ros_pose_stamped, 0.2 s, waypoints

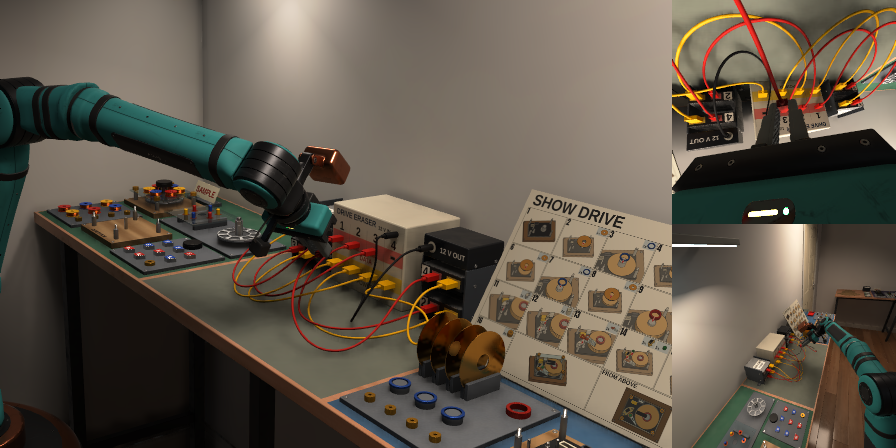R 347 -743 141, 71 9 -70, -12 99 1, 13. Camera -761 -1619 576, 77 58 -27, 61 -79 3
pose: {position: {x: 0.3467, y: -0.7429, z: 0.1408}, orientation: {x: -0.052, y: 0.921, z: 0.025, w: 0.386}}
gripper: {position: 0.0135}

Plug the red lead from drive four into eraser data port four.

pose: {position: {x: 0.3766, y: -0.7837, z: 0.1381}, orientation: {x: 0.042, y: 0.921, z: -0.021, w: 0.387}}
gripper: {position: 0.0004}
